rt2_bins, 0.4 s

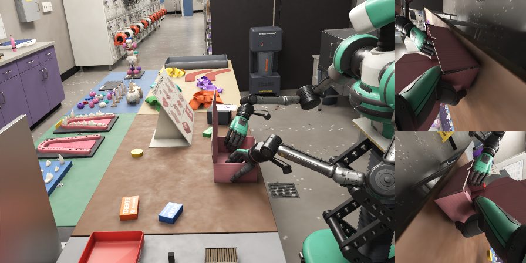R 562 -120 821, 43 6 -90, 6 99 9, 4, tips 15 39 122, 20 58 124, 4 58 125, -12 60 120, -27 61 109. L 584 111 823, 69 4 -72, 7 99 12, 3, tips 17 -38 123, 20 -56 124, 4 -56 124, -12 -55 120, -27 -56 108. Base. Camera 663 1177 1476, 4 -92 -40, -100 -2 -5

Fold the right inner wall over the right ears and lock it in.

0 129 128 124 103 77 126 255 127 120 132 128 133 130 128 132 129 128 129 129 128 128 129 128 128 128 128 128 128 255 128 128 128 128 128 128 128 128 128 128 128 128 128 128 128 128 128 128
